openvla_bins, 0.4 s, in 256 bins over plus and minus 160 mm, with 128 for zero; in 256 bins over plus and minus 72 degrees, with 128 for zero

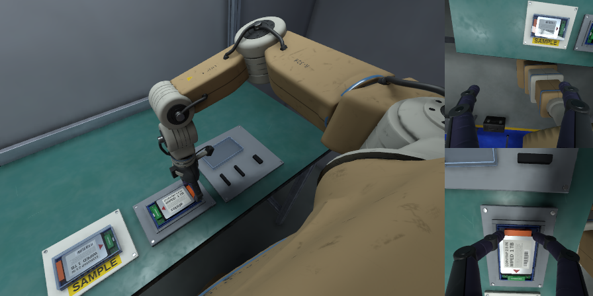R -95 124 617, 0 66 75, 59 61 -53, 46, tips 0 -32 146, 0 31 147. L -339 234 202, 0 67 75, 71 -52 47, 126, tips 0 75 146, 0 -74 147. Base. Camera 578, 0 -66 -75

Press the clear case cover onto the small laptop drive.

146 84 127 128 127 127 139 128 123 128 128 133 128 128 128 128 128 128 128 255 128 128 128 128 128 128 128 128 128
